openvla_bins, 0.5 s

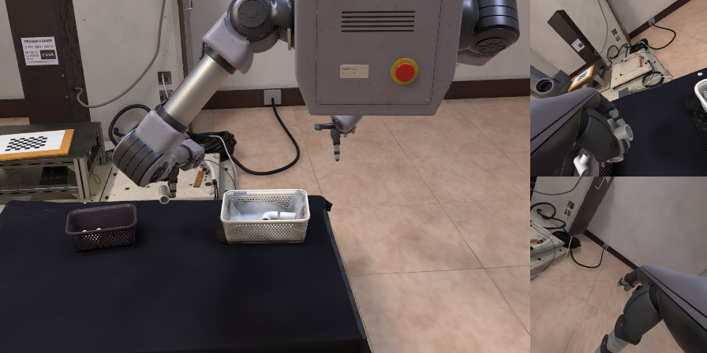R 234 -100 1985, 3 74 67, 6 -67 74, 96, tips 15 -12 123, 26 105 124, 5 106 125, -16 106 122, -40 102 103. L -264 38 1696, 3 90 44, 42 39 -82, 10, tips 15 -29 124, 22 -62 125, 5 -45 63, -12 -43 56, -28 -40 51. Base. Camera 1210, -2 -90 -44

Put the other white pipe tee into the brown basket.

128 128 128 128 128 128 255 128 128 128 128 128 128 128 128 128 128 128 128 128 128 128 39 138 120 126 106 117 0 128 128 128 128 128 128 128 128 128 128 128 128 128 128 128 128 128 128
